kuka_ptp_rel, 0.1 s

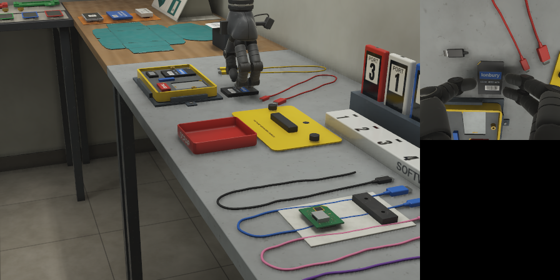R joints -20 129 -1 106 -56 28 -102, 625 -659 877, -1 0 -100, -73 -68 0, 52, tips 0 -37 162, 15 37 162, -15 37 163. Torso joints 499. Base. Camera -637 -1195 1278, 83 41 -37, 44 -90 -1

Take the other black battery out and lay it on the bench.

PTP_REL {A1 0.25, A2 -0.17, A3 1.32, A4 0.13, A5 -1.61, A6 0.19, A7 8.28}
GRIP(53.0)
SET_thumb({thumb_x 0.0, thumb_y -1.7, thumb_z 0.9})
